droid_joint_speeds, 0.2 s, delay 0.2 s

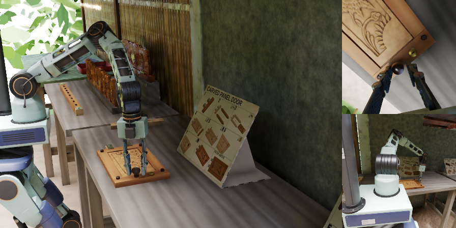R joints 6 59 -59 96 58 61 25, 404 -372 53, 1 1 -100, 94 -34 0, 40. Torso joints 365. Base. Camera 235 -1980 686, 18 95 -26, 98 -20 -5

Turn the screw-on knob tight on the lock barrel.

[0.16, -0.20, 0.32, 0.04, -0.29, -0.24, -1.86, 0.71, 0.005, 0.000, 0.000, 0.00]
